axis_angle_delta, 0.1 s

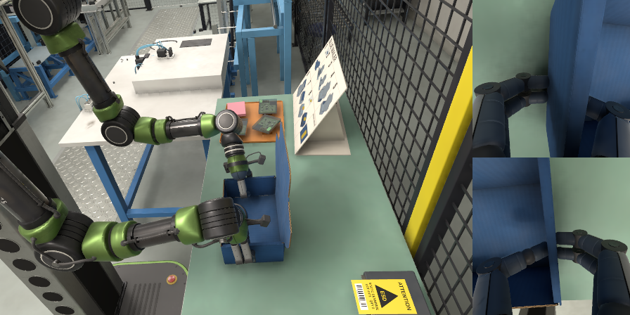R 534 -159 46, 21 -1 -98, 0 -100 0, 3, tips 0 -9 127, 12 12 131, -12 12 131. L 538 75 9, 20 -15 -97, -4 -99 15, 6, tips 0 13 126, 12 -10 128, -12 -10 128. Base. Camera 577 -667 788, -7 77 -64, 100 0 -10

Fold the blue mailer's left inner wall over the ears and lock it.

right position: 0.0 -0.1 0.0; rotation: 0.94 -0.26 0.23 0.3; gripper: 0.0; thumb: 0.0 1.6 -1.3; index: 0.0 -1.4 -0.7; middle: 0.0 -1.5 -0.8
left position: 0.0 0.2 -0.1; rotation: 0.98 0.02 0.21 4.9; gripper: 0.0; thumb: 0.0 -1.3 -0.7; index: 0.0 1.0 -0.4; middle: 0.0 1.0 -0.5
base: 0.0 0.0 0.0
